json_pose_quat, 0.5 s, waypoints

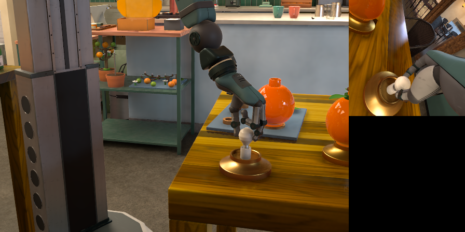R 701 0 90, 0 0 -100, 100 -2 0, 18, tips 13 24 125, 17 68 125, 6 45 69. Camera 1203 -741 409, -67 68 -30, 71 70 -1
{"arm": {"position": [0.701, 0.000, 0.090], "rotation": [0.002, 0.714, 0.700, 0.000], "gripper": 0.018, "thumb": [0.013, 0.024, 0.125], "index": [0.017, 0.068, 0.125], "middle": [0.006, 0.045, 0.069]}}

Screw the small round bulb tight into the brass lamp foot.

{"arm": {"position": [0.700, 0.000, 0.092], "gripper": 0.024, "thumb": [0.011, 0.020, 0.124], "index": [0.020, 0.073, 0.125]}}
